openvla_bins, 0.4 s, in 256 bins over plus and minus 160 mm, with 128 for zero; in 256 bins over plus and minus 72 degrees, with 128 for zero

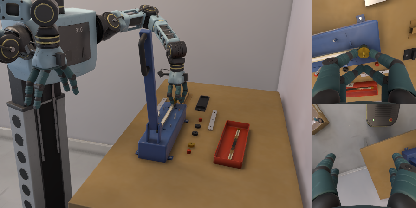R -279 -24 915, -3 92 38, 57 -30 77, 112, tips 19 -66 131, 19 66 131, -19 66 131, -19 -66 131. L 95 -16 1463, 5 94 34, 48 -32 82, 18, tips 19 17 130, 19 -18 131, -19 -6 126, -19 5 126. Base. Camera 640, 3 -92 -38

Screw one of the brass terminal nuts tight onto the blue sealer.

128 128 128 128 128 128 255 128 128 128 128 128 128 128 128 128 128 128 128 117 130 123 125 208 162 7 128 128 129 128 127 129 128 128 128 128 129 129 128 128 128
